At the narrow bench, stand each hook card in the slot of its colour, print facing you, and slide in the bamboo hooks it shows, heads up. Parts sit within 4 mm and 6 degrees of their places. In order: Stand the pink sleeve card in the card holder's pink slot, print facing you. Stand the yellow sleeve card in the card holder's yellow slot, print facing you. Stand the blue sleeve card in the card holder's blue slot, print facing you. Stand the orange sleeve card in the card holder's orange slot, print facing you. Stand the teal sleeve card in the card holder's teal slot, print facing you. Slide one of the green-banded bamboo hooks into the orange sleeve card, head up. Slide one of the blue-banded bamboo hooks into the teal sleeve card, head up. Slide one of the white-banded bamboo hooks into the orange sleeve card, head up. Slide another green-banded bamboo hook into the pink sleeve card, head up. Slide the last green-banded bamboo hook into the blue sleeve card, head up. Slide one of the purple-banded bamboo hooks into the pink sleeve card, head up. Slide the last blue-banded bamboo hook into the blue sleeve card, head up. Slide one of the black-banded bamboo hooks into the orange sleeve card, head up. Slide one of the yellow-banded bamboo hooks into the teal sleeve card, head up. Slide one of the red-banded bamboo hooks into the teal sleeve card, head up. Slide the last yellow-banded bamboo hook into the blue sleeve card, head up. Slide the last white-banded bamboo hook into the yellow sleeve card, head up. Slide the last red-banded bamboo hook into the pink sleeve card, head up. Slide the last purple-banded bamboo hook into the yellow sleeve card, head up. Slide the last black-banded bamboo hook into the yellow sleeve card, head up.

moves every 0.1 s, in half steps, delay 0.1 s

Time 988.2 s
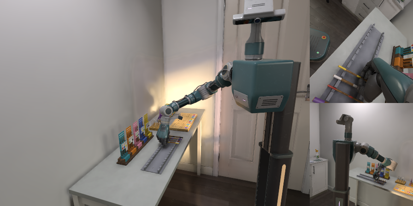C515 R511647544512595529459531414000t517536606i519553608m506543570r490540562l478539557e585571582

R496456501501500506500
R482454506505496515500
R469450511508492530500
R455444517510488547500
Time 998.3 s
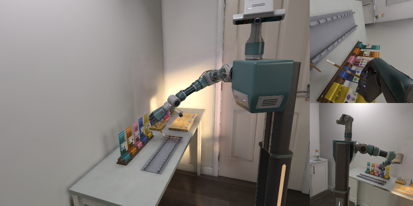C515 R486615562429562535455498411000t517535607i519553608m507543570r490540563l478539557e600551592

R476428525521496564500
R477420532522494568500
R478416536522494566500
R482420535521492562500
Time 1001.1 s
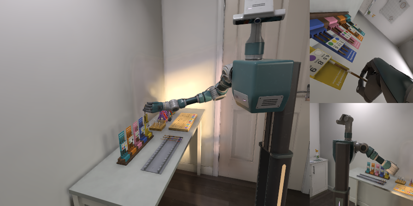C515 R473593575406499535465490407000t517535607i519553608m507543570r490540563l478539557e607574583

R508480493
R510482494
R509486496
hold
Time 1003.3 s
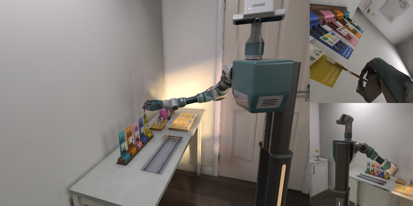C515 R473590575407495536465489407000t517535607i519553608m507543570r490540563l478539557e607576582

R506502499502500500500
R507506497
R505512497
R503520497
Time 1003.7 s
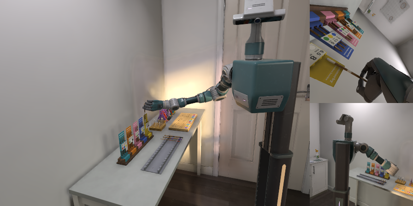C515 R474591575407494536465490407000t517535607i519553608m507543570r490540563l478539557e607576582

R500522498
hold
R502502498
R503498497
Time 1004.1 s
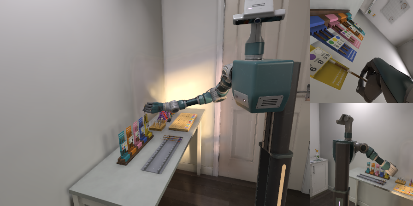C515 R474595575407494536465490407000t517535607i519553608m507543570r490540563l478539557e607578581

hold
hold
R502512498
R502526498
R504536499
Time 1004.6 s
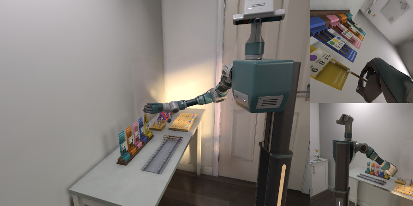C515 R474598575407494536465490407000t517535607i519553608m507543570r490540563l478539557e607579580

R502536498
R503530497
R503518497
R502508498
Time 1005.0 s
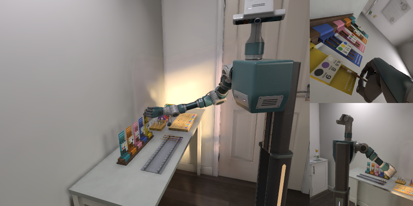C515 R474604575407494536465490407000t517535607i519553608m507543570r490540563l478539557e606582578

hold
R502500498498500500500
hold
R503498497
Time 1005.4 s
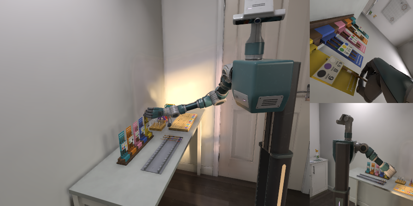C515 R474604575407495536465489407000t517535607i519553608m507543570r490540563l478539557e606582578

Rt501501500i500499500
Rt500501500i500499500
R516496491499502496500t500499500i500501500
R538494478499504487500t500498500i500502500
R554494467494508472500t500497500i500503500
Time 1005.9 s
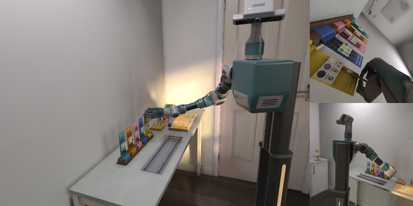C515 R475604575407497537464489407000t517534607i519553609m507543570r490540563l478539557e609581578

R558496462490514455500t500496500i499505500
R553504463486518442500t500495500i499509499m500500502r500500502l500500502
R547514465484518435500t500498499i499507499
R541524472484518435500t500501500m500500502r500500502e480424543
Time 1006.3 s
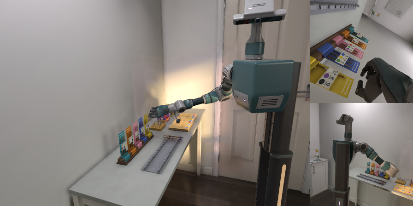C515 R487606568415529544453496412008t517529607i518561608m507543571r490540564l478539558e617571584

R534532477484516435500m500500502r500500502l501500501e456416543
R531540478484514433500e433404543
R528546484482512433500e418404535
R528552492484512433500e429454515
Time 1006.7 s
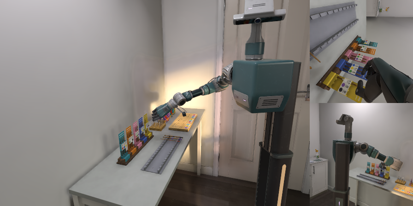C515 R494614563442567546446510417008t517531607i518563608m507543574r490540566l479539559e605554591

R528560496484510433500e442518493
R528570492485508431500e444566475
R527580490485506431500e437586461
R523584491487504438500
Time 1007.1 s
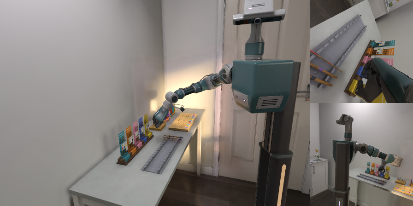C515 R501628562483590540449527418008t517531607i518563608m507543574r490540566l479539559e593563587

R520588494489502446500
R517578498494502464500
R513558499498502481500
R508532500
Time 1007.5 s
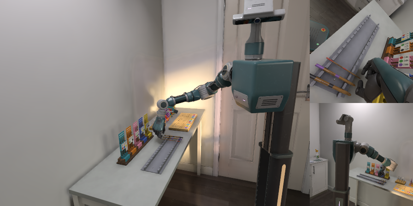C515 R505645561514593534459537417008t517531607i518563608m507543574r490540566l479539559e584575580

R504512499
R502502498500500500500
hold
hold
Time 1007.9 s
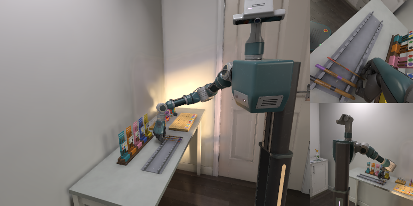C515 R506648561515593534459537417008t517531607i518563608m507543574r490540566l479539559e584576579

hold
R500508498t500502500i500497500
R500518498t500505500i500495500
R500518498
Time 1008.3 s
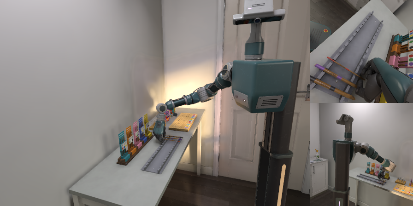C515 R506650561515593534459537417005t517533607i518561608m507543574r490540566l479539559e584576578

Ri500495500
Ri500495500
R502498498t500501500i500495500
Rt501502500i501495500
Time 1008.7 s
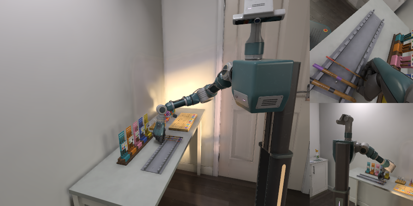C515 R506651561515593534459537417000t517536607i519555608m507543574r490540566l479539559e584577578

Rt500503500
Rt500503500i500497500
Rt500499499i500499499
Rm500500499r500500499l500500499
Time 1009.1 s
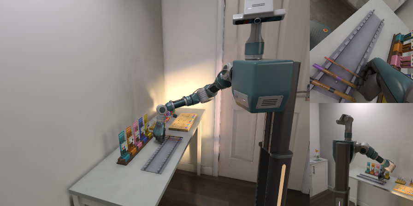C515 R506651561515593534459537417000t517537607i519553608m507543574r490540566l479539559e584577578

Rr500500498
Rt500502499i500498499m500500498
Rt500503499r500500498l500500499
R502494498i500498499m500500498
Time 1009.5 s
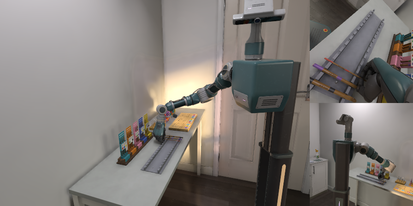C515 R506651561515593534459537417000t517537606i519552608m507543572r490540564l479539558e584577578

R502488498l500501499
R502478498r500501499l500501499
R500468498
R500460498m499500499
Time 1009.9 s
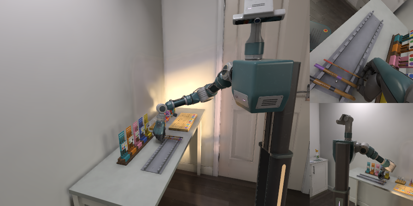C515 R506647561515593534459537417000t517537606i519552608m507543571r490541563l478540557e584575579

R496452491503500507500
R487444483506498520500
R474432472510496537500
R461420463515494554500
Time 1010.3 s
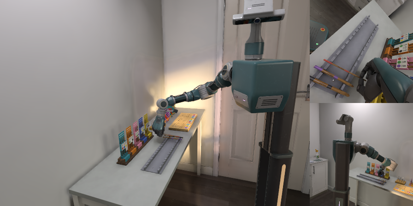C515 R501634558498592539454534418000t517537606i519552608m506544570r490541563l478540557e587570583

R453414455518492566500
R450412450519490570500
R446414449519486572500
R445418451517484571500e528524492
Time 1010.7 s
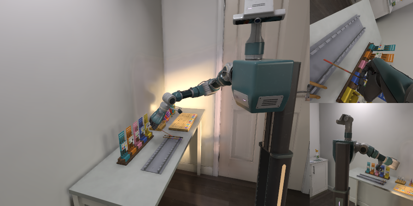C515 R489617549454575548447520417000t517537606i519552608m506544570r490541563l478540557e593567586

R446422455517482571500e529544482
R446422457515480569500e527558471
R443424461515480571500e521568462
R440428464513480571500e513574450
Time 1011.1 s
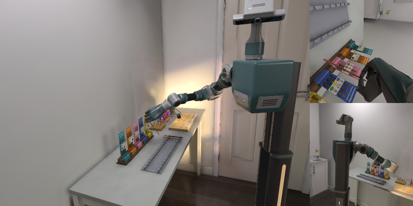C515 R476600541420539545452503412000t517537606i519552608m506544570r490541563l478540557e597578580

R441436469512480568500e502572445
R443442473509480561500e490564444
R449458482508484549500
R457474490505490532500
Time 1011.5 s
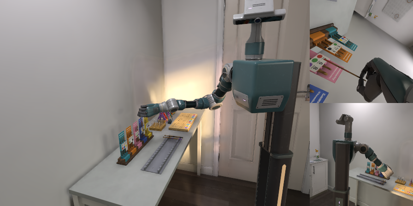C515 R464588536407503536464492407000t517537606i519552608m506544570r490541563l478540557e596590570

R472488496502494517500
R488494497
hold
hold
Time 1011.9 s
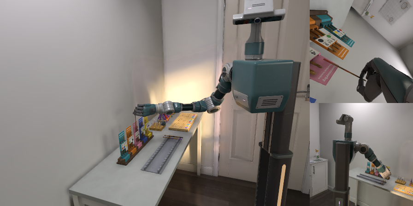C515 R462587536406499534466490406000t517537606i519552608m506544570r490541563l478540557e593592567

R502500498
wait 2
R502498498
hold
R500500500
R489506504498500500500
R478512507497500497500
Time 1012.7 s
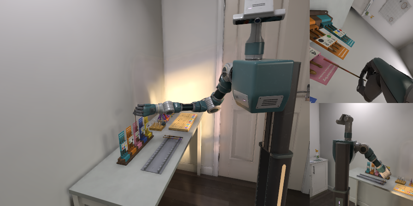C515 R461587536406499534466490406000t517537606i519552608m506544570r490541563l478540557e593592567

R482516506
R494518501
R503520497
R505520497
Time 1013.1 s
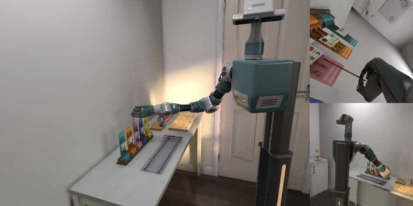C515 R458591538406500534466489407000t517537606i519552608m506544570r490541563l478540557e591593566

R502514498
R502506498
hold
hold
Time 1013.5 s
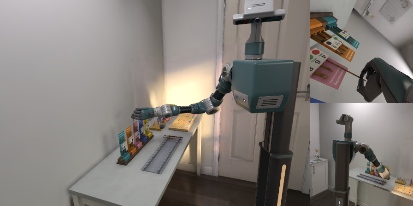C515 R458594538406501534466489407000t517537606i519552608m506544570r490541563l478540557e591594565

R502514498
R502532498
R502546498
R502544498
